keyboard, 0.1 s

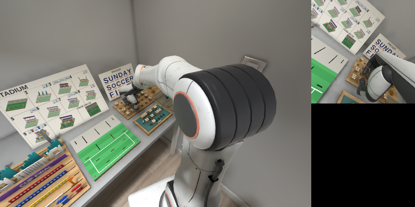R -149 567 555, 2 100 -1, -71 2 70, 5, tips 24 47 155, 25 86 157, 9 62 105, -14 57 94, -31 55 84. Camera 637, 0 70 72, 100 0 0

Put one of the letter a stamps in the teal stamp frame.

> a11 f6 w6 x1
